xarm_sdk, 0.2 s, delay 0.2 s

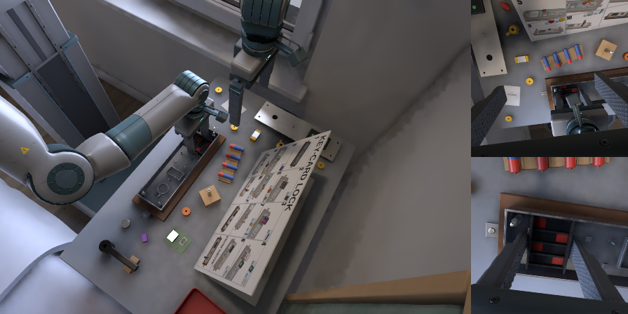R 392 94 39, 0 0 -100, 0 -100 0, 65. L 529 145 297, 0 0 -100, 0 -100 0, 128. Base. Camera 704 -259 852, -20 41 -89, 85 52 5
right.set_servo_cartesian([391.6, 94.3, 39.1, 179.8, 0.1, -0.2])
right.set_gripper_position(429)
left.set_servo_cartesian([528.9, 144.7, 297.2, 180.0, 0.1, 0.0])
left.set_gripper_position(850)
base.move(0.0, 0.0, 0.0)

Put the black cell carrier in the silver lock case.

right.set_servo_cartesian([391.7, 94.5, 41.1, 179.9, 0.1, -0.1])
right.set_gripper_position(477)
left.set_servo_cartesian([529.0, 144.7, 297.0, 180.0, 0.1, 0.0])
base.move(0.1, 0.0, 0.0)
